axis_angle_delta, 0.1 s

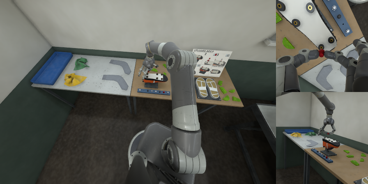R 644 398 196, 0 0 -100, -93 36 0, 12, tips 0 -19 157, 30 94 176, 0 16 159, -30 95 176. Camera 0 187 935, 44 23 -87, 45 -89 0

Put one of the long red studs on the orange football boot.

position: 0.1 0.0 -0.9; gripper: 0.0; thumb: 0.0 1.6 -0.9; index: 0.0 0.0 0.0; middle: 0.0 -2.6 -1.8; ring: 0.0 0.0 0.0
